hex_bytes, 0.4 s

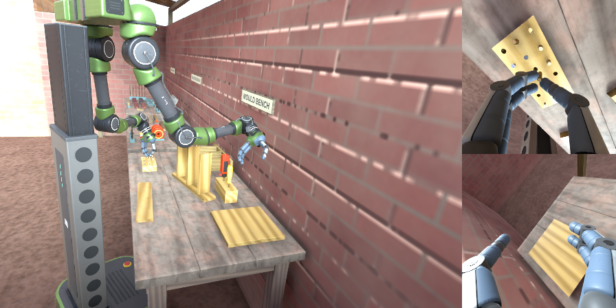R 129 424 1236, -15 57 -81, -85 35 40, 94, tips 0 -56 145, 12 55 147, -12 55 147. L -494 660 1848, 0 100 0, 95 0 -31, 1, tips 0 10 146, 12 -9 147, -12 -8 147. Base. Camera 745, 3 31 95, 100 -8 0

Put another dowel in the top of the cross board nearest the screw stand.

800800800800800800404800800800800800800800800800743B5452286180E870FFF800800800800800800800800800800800800
